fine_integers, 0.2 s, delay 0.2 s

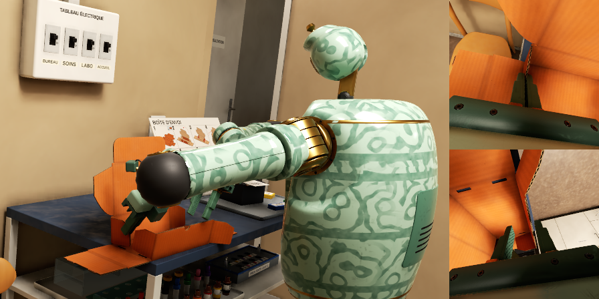R 358 139 972, 1 48 -87, -100 3 1, 37. L 445 297 936, 58 -1 -81, -3 -100 -1, 2. Base. Camera -374 1201 1317, 53 -84 -14, -83 -55 12
35780,13884,97170,-19041,19704,4989,3662,44517,29745,93557,29913,-479,9560,183,0,0,0

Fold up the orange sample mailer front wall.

40243,4904,98559,-17513,17766,7371,4116,44576,29757,92713,30112,-527,9186,0,-13,3,0
